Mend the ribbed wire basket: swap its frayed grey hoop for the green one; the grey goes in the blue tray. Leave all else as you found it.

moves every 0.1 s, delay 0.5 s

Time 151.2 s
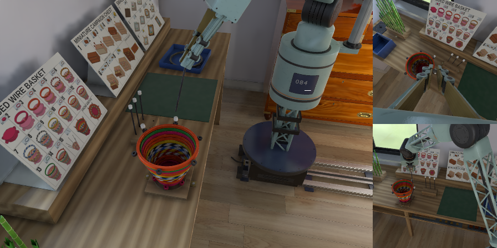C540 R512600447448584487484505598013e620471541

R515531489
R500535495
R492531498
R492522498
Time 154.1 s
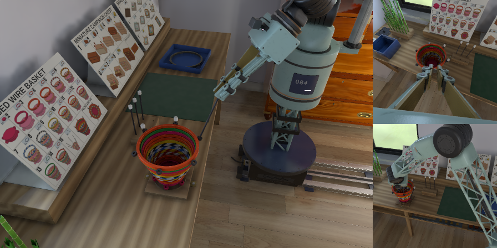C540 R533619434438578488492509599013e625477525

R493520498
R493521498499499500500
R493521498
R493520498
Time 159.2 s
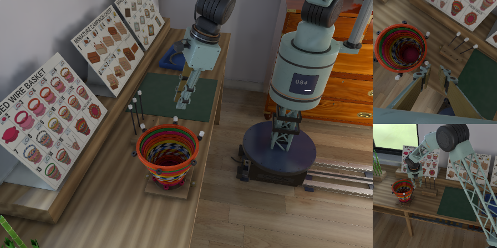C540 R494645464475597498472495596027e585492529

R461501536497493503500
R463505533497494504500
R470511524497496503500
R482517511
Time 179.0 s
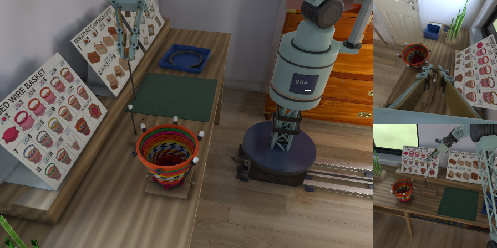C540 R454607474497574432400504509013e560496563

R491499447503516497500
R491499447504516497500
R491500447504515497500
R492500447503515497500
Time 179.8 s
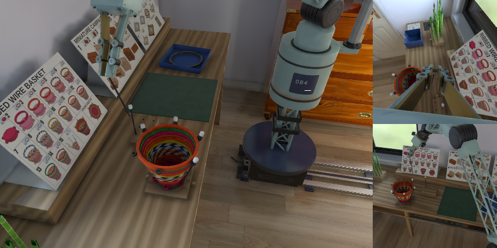C540 R447602428482584450416514553013e560509533

R505523488
R506520498499501501500
R505513502
R502505502500500500500
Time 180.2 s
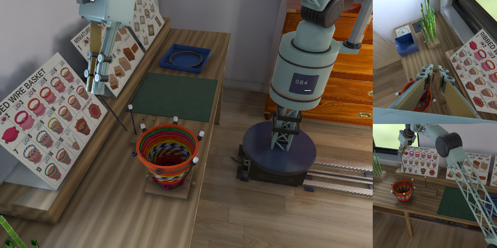C540 R445602410479588458428515568013e556526516

hold
hold
hold
hold
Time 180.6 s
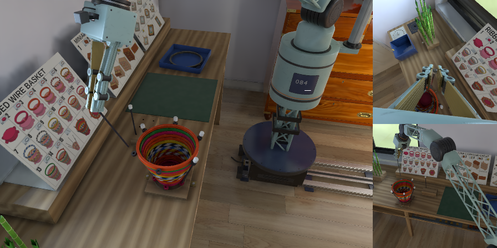C540 R447611405476588459432515571013e558525514

R501501500
R502503500
R502504500
R501505500
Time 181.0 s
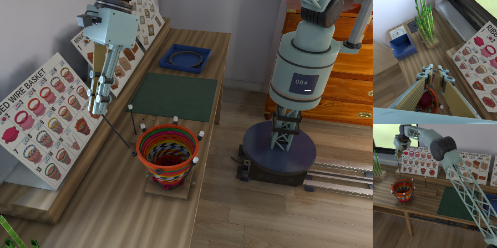C540 R447611406476588459432515572013e558526514

R501505501
R502505501
R502505501
R502505500
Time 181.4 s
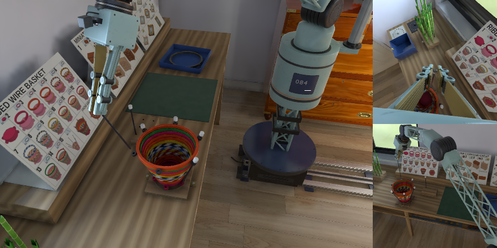C540 R447612406476588459432515572013e558525514

R502505500
R502505500
R502504501
R502505501
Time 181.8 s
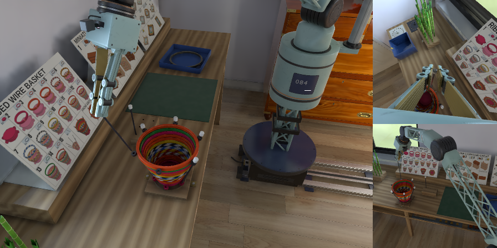C540 R448614406476588459432515572013e559524515

R502505501
R501505500
R501504500
hold
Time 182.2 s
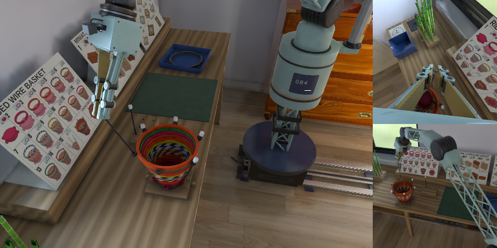C540 R449616406476588459432515572013e559524515

hold
hold
hold
R503508501
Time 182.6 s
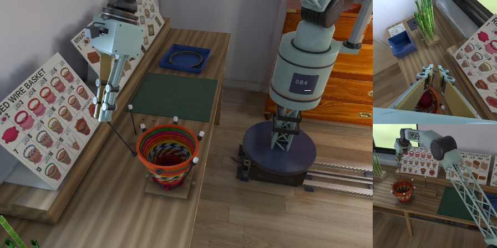C540 R449618406476588459432515572013e559524515

R506516502
R507521502
R507520503
R507520503
R508520503
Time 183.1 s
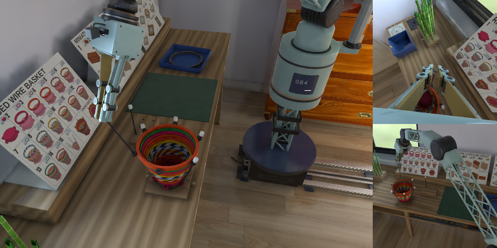C540 R450618406476588459432515572013e560524515

R508520503
R508520503
R507521503
R507520503
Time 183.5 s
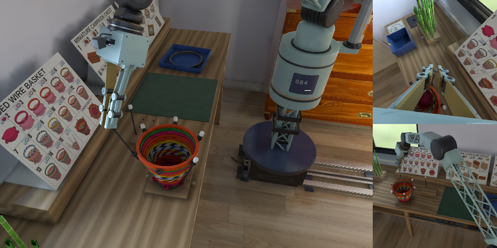C540 R453627407476588459432515571013e561522515

R508520503500500500500
R508521502
R508521502
R507521503
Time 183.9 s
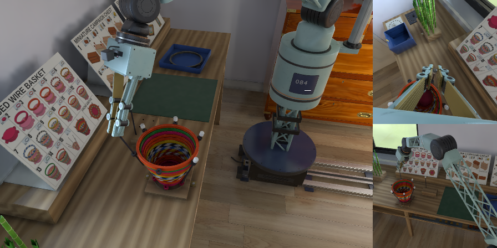C540 R456636408476588459432515571013e561522514

R506517503
R505513502
R503507501
hold
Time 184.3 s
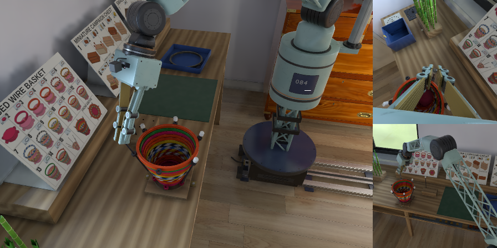C540 R459646410476588459432515571013e562522514

R500500500
hold
hold
hold
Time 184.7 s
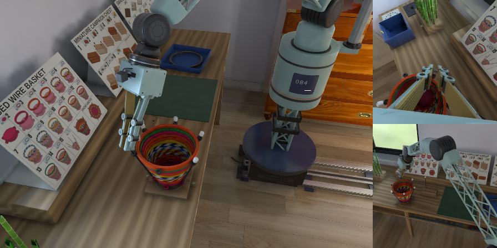C540 R461652411476588459432515571013e561523513

R501501500
R502503499
R502504499
R501504500
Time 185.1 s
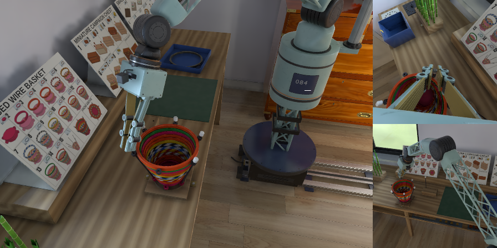C540 R461652411476588459432515572013e561523513

R501504501
R502504501
R502505500
R502504500
R501503500500500500513
